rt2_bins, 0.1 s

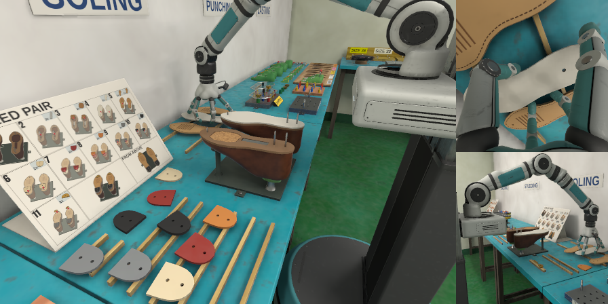R 696 -117 833, 0 0 -100, -17 99 0, 74, tips 0 -45 146, 103 -33 137, 26 36 146, -26 36 146, -102 -33 138. Base. Camera 208 773 1209, 36 -80 -48, -91 -40 -1

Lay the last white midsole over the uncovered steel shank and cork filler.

0 127 129 130 128 128 128 160 128 128 128 128 128 128 128 128 128 128 128 128 128 128 128 128 128 128
